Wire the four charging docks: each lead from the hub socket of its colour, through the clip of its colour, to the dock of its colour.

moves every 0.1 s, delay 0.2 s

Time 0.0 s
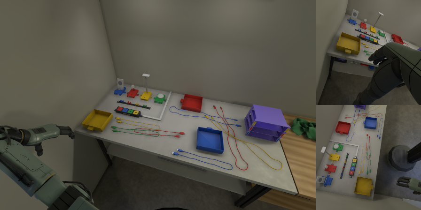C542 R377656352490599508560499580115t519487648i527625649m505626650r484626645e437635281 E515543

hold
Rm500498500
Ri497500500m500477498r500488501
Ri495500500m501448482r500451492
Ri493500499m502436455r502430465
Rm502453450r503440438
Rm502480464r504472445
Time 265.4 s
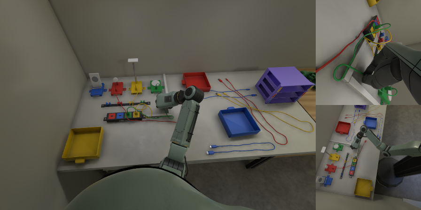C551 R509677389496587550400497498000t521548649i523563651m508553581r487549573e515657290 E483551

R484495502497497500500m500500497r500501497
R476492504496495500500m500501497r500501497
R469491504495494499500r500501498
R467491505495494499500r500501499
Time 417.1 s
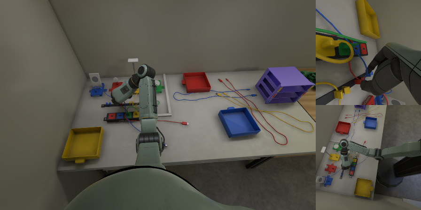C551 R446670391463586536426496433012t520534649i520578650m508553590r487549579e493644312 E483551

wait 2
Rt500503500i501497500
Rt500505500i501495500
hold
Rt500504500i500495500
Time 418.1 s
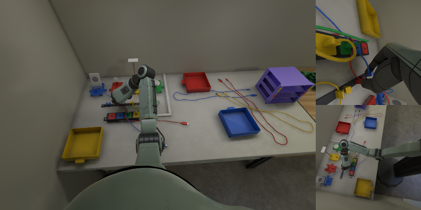C551 R446670391463586536426496433001t520541649i521570650m508553590r487549579e493644312 E483551

Rt500504500i501495500
Rt500505500i501495500
Rt500505500i501494499
Rt500506499i501494498
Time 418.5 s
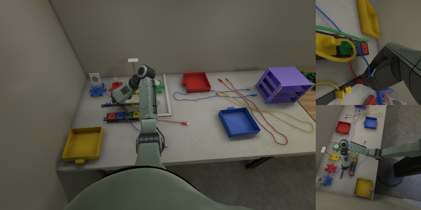C551 R446670391463586536426496433000t520545649i522565651m508553590r487549579e493644312 E483551

Rt499508499i500494498
Rt500506498i500494498
Rt500509497i501489497m500500497r500500498
Rt501513495i503484495m500499496r500500496
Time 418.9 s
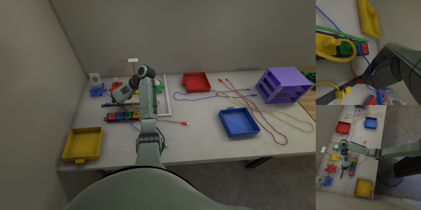C551 R446670391463586536426496433000t519548650i522566651m508553590r487549579e493644312 E483551

R499499499500501500500t501515495i503484495
R496496498500504499500m500500496r500500497
R491493497499509499500m500500496r500500497
R487491496499513499500m500500496r500500497
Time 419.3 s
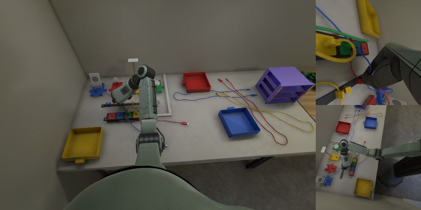C551 R445670390464586536425496434000t520546650i523563651m508552586r487549576e493645311 E483551

R485493496499515499500m500500496r500500497
R484496496498516499500m500500496r500501497
R484498496498516499500m500500496r500501497
R484499497499516499500m500501497r500501497
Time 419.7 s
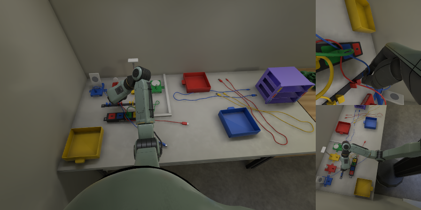C551 R440667389474587541413497451000t520546650i523563651m508552580r487549572e490649305 E483551

R484500497499516499500m500501498r500501497
R484500497498515499500m500502498
R483503497498515499500r500502499
R482505499498516499500t500516495
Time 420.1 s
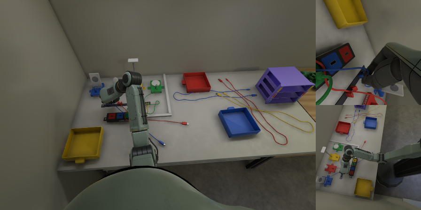C551 R433667388486589544403498474000t520546650i523563651m508553577r487551568e486652300 E483551

R484505499498514500500
R488505499499511500500
R492503499500507500500i502486495
Rt500516495
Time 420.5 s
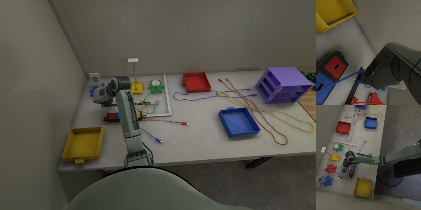C551 R427669387497591542400498497000t520546650i523563651m508554576r487552568e482654295 E483551

R500500500
hold
hold
R500503500
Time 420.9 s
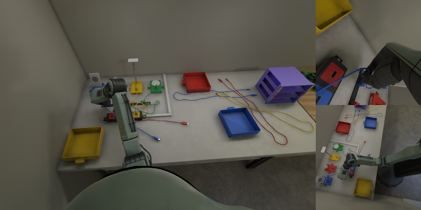C551 R425669387499591542400498501000t521547650i523564651m508554576r487552568e482655295 E483551

R500506500499500500500
R501509501
R501511501499500500500
R500510500
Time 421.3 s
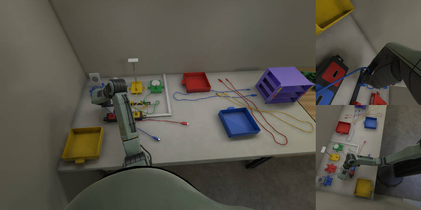C551 R425671387499591542400498501000t521547650i523564651m508554576r487552568e482655294 E483551

R499507500
R500506500
R501506500
R501505500
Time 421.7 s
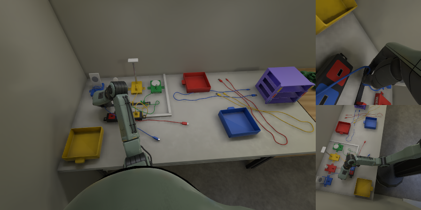C551 R425675387499591541400498501000t521547650i523564651m508554576r487552568e482655294 E483551

R501504500
R502502500500497500500
R502501500500493500500
R503500500500491500500
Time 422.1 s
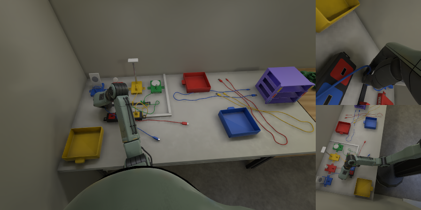C551 R426677387499591541400498500000t521547650i523564651m508554576r487552568e483656293 E483551

R504500500499491500500
hold
R500500500500499500500t500513495i501486495
R500500500
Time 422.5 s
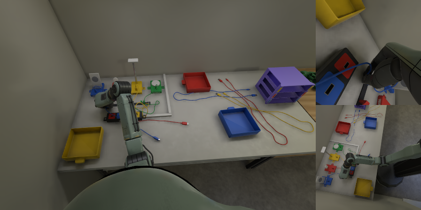C551 R427677387493591540401498488000t521547650i523564651m508554576r487552568e483654296 E483551

Rt500514495
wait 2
Rt500508497i501492497m500499503r500499502
Rt500495499i499506500m500499507r500498506
Rt500485500i498520501m500498512r500497510
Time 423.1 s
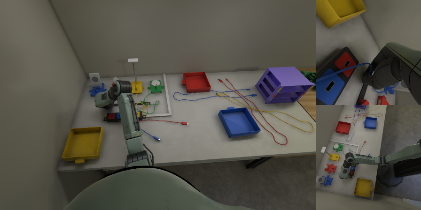C551 R427677387493591540401498487000t520547649i522564651m508554576r487552568e483654296 E483551

Rt500482500i498518499m500501509r500499507
Rm500500503r500499506
Rt500494500m500500503r500499503
Rt500499500i500501500m500500502
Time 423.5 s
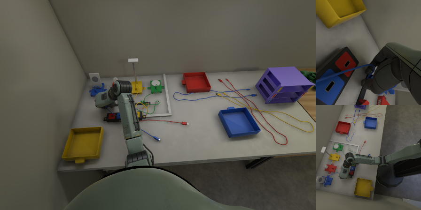C551 R427677387494591540401498487016t520532649i520581651m508553587r487550577e483654296 E483551

Rm500500502
hold
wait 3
R500498500
R500495500
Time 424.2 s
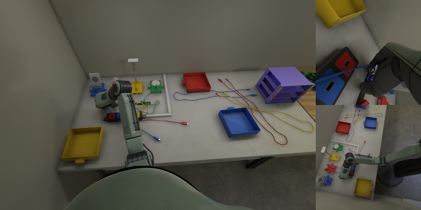C551 R427677387494591540401498487020t520529649i520583650m508553589r487548579e483654296 E483551

R500489499
R500483498
R501475496501501500500
R501467494503502499500
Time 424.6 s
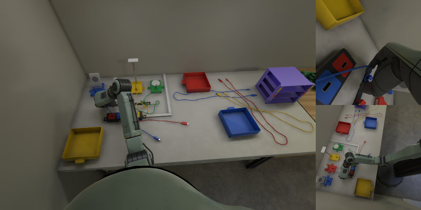C551 R427673387493591540401498487020t520529649i520583650m508553589r487548579e483653297 E483551

R501468493503503499500
R501474493503503499500
R501485496
R500495499500501500500
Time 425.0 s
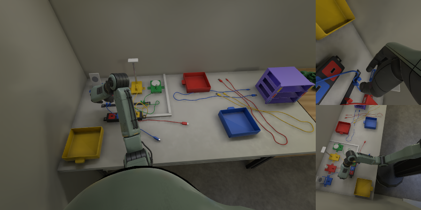C551 R428659384496589545400500492020t520529649i520583650m508553589r487548579e482653297 E483551

hold
hold
hold
R500497500e500497500
R500491500e500491500
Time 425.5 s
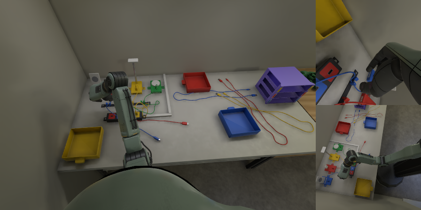C551 R428658384497589545400500492020t520529649i520583650m508553589r487548579e482653298 E483551

R500483500e500484500
R500478500e500480501
R500475500e499478502
R500476500e500479501
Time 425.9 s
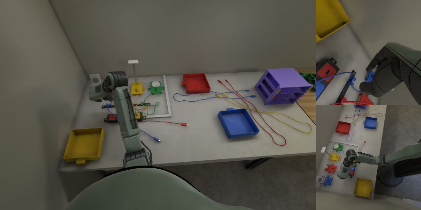C551 R428657384497589545400500492020t520529649i520583650m508553589r487548579e482651298 E483552

R500479500e500480500
R500481500e500481499
R500482500e500481499
R500480500e500480500
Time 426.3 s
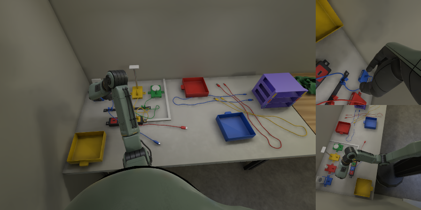C551 R428656384497589545400500492020t520529649i520583650m508553589r487548579e481651298 E483551

R500480500e500480500
R500480500e500480499
R500480499e500480499
R500482500e501481499
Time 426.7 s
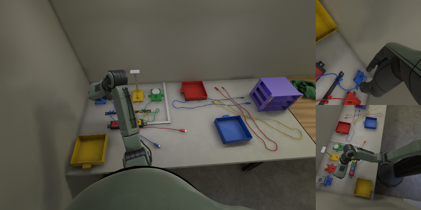C551 R428656384497589545400500492020t520529649i520583650m508553589r487548579e481651298 E483551

R500487500e501483497
R500494500e501490497
hold
hold
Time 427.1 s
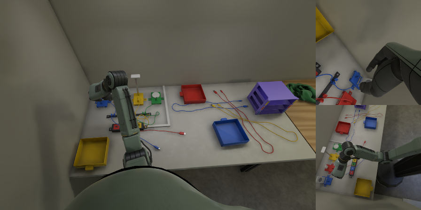C551 R428658384497589545400500492020t520529649i520583650m508553589r487548579e482653298 E483551

hold
hold
R506502496500505500500t500502500i500499500
R512505491500512500500t500505500i500495500
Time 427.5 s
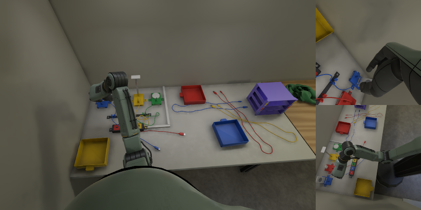C551 R428658384497589545400500492020t520529649i520583650m508553589r487548579e482653297 E483551

R517508486501517500500t500503499i500497499
R520510483501521500500t500507499i500493499m500499498r500500498
R522512482501523500500t500502500i500498500m500499501r500500501
R522512483501524500500t500502500i500498500m499500500r499500500
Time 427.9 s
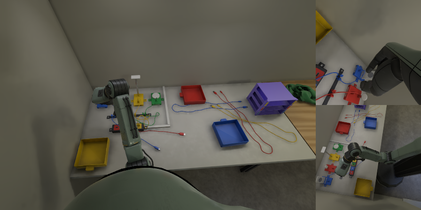C551 R435662378508589545402500517013t520534648i520579649m508553589r487548579e484659286 E483551

R522513483501524500500t500498501i500501501m499500502r500500501
R522513484501523499500t500499500
R522514484501523499500
R523514484501523500500
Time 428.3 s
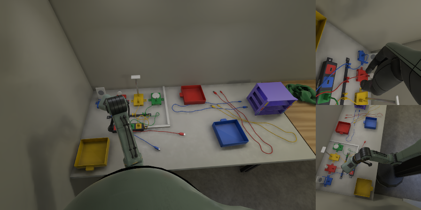C551 R446667371523589540414499552011t520535649i521578650m508552590r487548579e488665271 E483551

R523514483501524499500
R522514484500524499500
R522515484500523499500
R522516484501523499500
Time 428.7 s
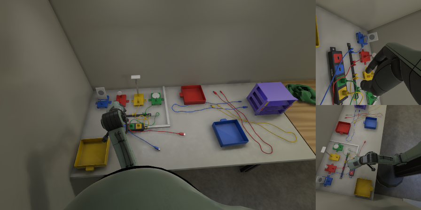C551 R457674363536588530439498579012t520535648i521578651m508552590r487548580e491668260 E483551

R523516485501523499500
R523516485500523499500
R523515485500524499500
R523516484500524499500
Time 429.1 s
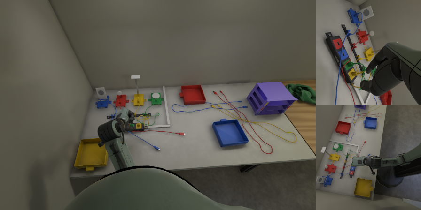C551 R468681356545588517470497595012t520535648i521578651m508552590r487548580e494669253 E483551

R524517485500523499500
R524517485500523498500
R524517485499523498500
R524517485499523499500
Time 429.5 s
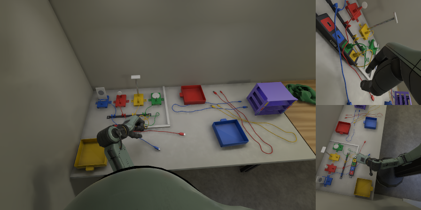C551 R479688348549587500507496600012t520535648i521578651m508552590r487548580e495669250 E483551

R524518485500524499500
R524518485500523499500
R520515488499519499500
R514511491499514499500
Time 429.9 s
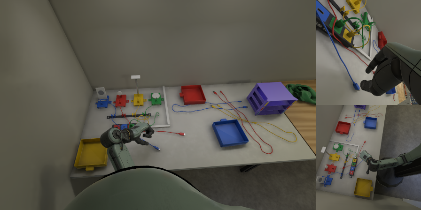C551 R490696340546587483542496591012t520535648i521578651m508552590r487548580e496669250 E483551

R507506495
R502502499500502500500
R500500500
hold
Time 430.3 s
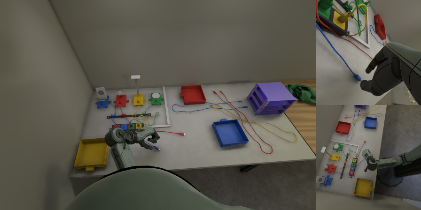C551 R494699338544587476553496585012t520535648i521578651m508552590r487548580e496669250 E483551

R500500500499499499500
R500502501497499496500
R501505501495500492500
R502508502492500487500
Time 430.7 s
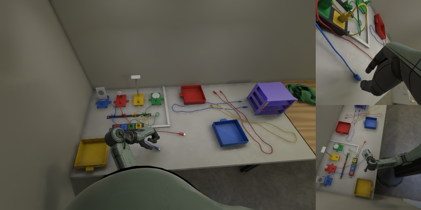C551 R494699338546585475553497585012t520535648i521578651m508552590r487548580e495669251 E483551

R503510503490500483500
R503511502490500482500
R503512502491500484500
R502513502495500490500
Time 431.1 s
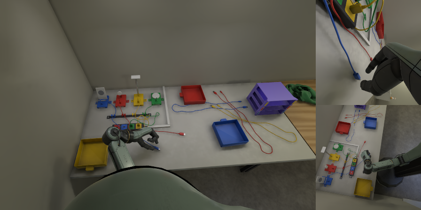C551 R496703338565567464552496585012t520535648i521578651m508552590r487548580e491668258 E483551

R502513502498500496500
R503510504499500499500
R504505505
R504502506
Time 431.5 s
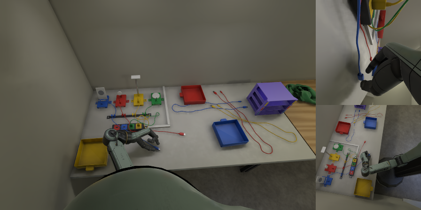C551 R498708339571558460552495585012t520535648i521578651m508552590r487548580e488667262 E483551

R503500505
R501498502
R499498499
hold
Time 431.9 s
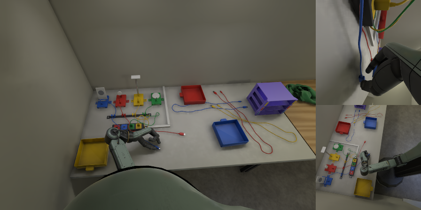C551 R499708341571558460552495585012t520535648i521578651m508552590r487548580e488667263 E483551

hold
R500499500
hold
hold
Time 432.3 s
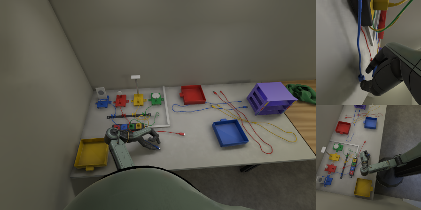C551 R499708341571558461552495586012t520535648i521578651m508552590r487548580e488667262 E483551

hold
R498501497
R497503495
R498504497
R500504500
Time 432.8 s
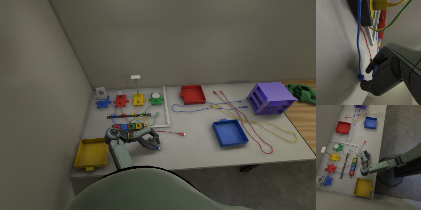C551 R498708340571558460552495585012t520535648i521578651m508552590r487548580e488667262 E483551

R502502503
R503501505
R503500506
R503499505
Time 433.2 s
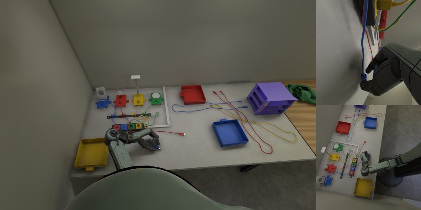C551 R498709340571558460552495586012t520535648i521578651m508552590r487548580e488667262 E483551

R503499505
R503499505
R502498503
R501498501
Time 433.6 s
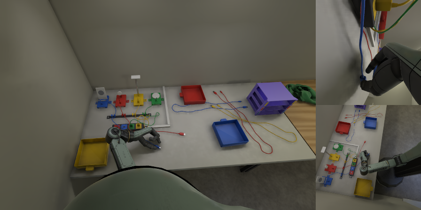C551 R500709343571558460552495585012t520535648i521578651m508552590r487548580e488667264 E483551

R499498497
R497498494
R497498495
hold
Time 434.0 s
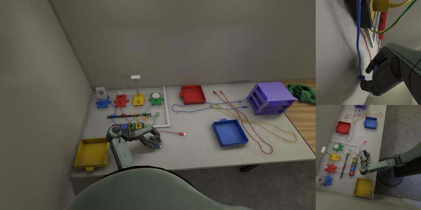C551 R500708342571558460552495585012t520535648i521578651m508552590r487548580e488667263 E483551

hold
hold
R500502500500498499500
R499504500499497499500
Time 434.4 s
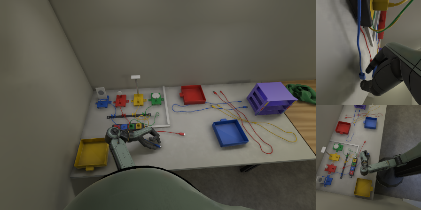C551 R499708342571558461552495586012t520535648i521578651m508552590r487548580e488667263 E483551

R499505500499497498500
R499506500499497498500
R499506499499497499500
hold
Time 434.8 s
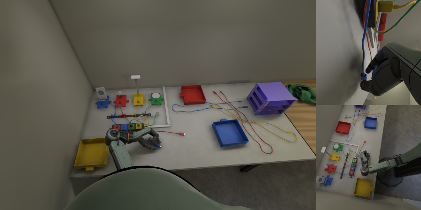C551 R499710342574556463547495588012t520535648i521578651m508552590r487548580e488667262 E483551

R500501500
hold
hold
Rt500501500i500497499
Rt500504500i500493499
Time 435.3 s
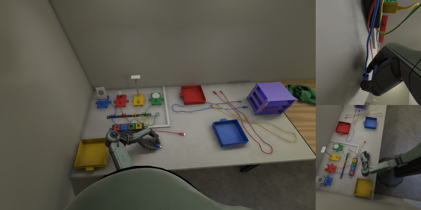C551 R499711342575556464546495589012t519534648i521578651m508552590r487548580e489667261 E483551

Ri500494500
Rt500504500
Rt501504500i501496500
Ri501494500
Rt501504500
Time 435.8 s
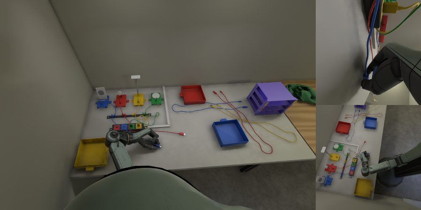C551 R499711342575556464546495589004t519539648i521572650m507552590r487548580e489667261 E483551

Rt500504500i500494500
Rt500499500
Rt500503499i501495498m500500499
Rt501507498i501492497m501499496r500500497
